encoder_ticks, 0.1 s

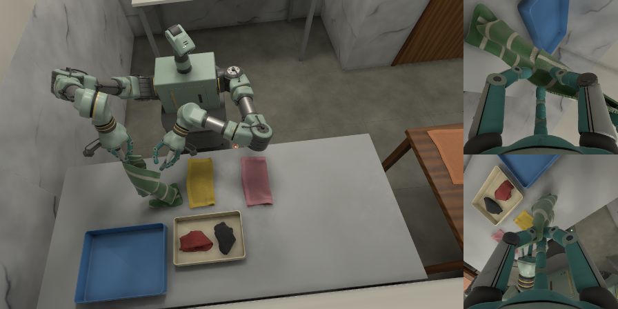R joints 146 29 -113 79 -95 124 -18, 479 -198 1221, 17 0 -98, -92 -34 -16, 3, tips 0 -9 149, 6 6 147, -9 6 148. L joints 97 15 -71 127 -151 97 84, 441 -114 1067, 55 -59 -59, 80 19 57, 35, tips 0 26 147, 22 -13 146, -22 -13 147. Torso joints 264. Base. Camera 953 177 2029, -48 -1 -88, 9 99 -5
3706,2379,760,2946,962,3454,1838,3,0,-9,149,6,6,147,-9,6,148,3149,2216,1238,3498,325,3147,3002,35,0,26,147,22,-13,146,-22,-13,147,264,0,0,2048

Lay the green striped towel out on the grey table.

3706,2379,760,2945,962,3454,1838,28,0,18,132,-21,-12,124,21,-12,124,3136,2211,1229,3475,318,3130,2991,36,0,26,147,22,-13,146,-22,-13,147,264,0,0,2048
